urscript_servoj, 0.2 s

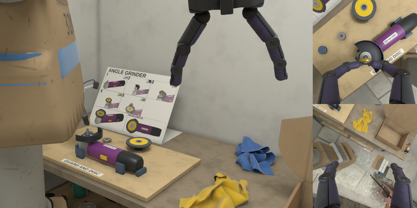R joints 114 42 -74 143 -84 17 -135, 306 -177 1235, 27 24 -93, 87 -48 13, 126, tips 0 -74 146, 0 74 147. L joints -44 51 38 101 -65 -23 155, 203 565 921, 29 0 -96, 0 -100 0, 22, tips 0 21 131, 0 -18 131. Torso joints 667. Base. Camera 53 -583 1316, 33 91 -27, 94 -33 4
servoj([1.9870, 0.7266, -1.2979, 2.4974, -1.4606, 0.2923, -2.3563]) # right
rq_move(0) # right
set_thumb([0.000, -0.074, 0.146]) # right
set_index([0.000, 0.074, 0.147]) # right
servoj([-0.7644, 0.8912, 0.6652, 1.7595, -1.1366, -0.3986, 2.7107]) # left
rq_move(210) # left
set_thumb([0.000, 0.021, 0.131]) # left
set_index([0.000, -0.018, 0.131]) # left
set_torso([0.667])
set_base([0.000, 0.000, 0.0000])

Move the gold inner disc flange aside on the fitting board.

servoj([-0.8044, 0.9284, 0.7099, 1.7179, -1.1948, -0.3672, 2.7152]) # left
rq_move(239) # left
set_thumb([0.000, 0.015, 0.128]) # left
set_index([0.000, -0.009, 0.127]) # left
set_base([0.000, 0.000, -0.0002])
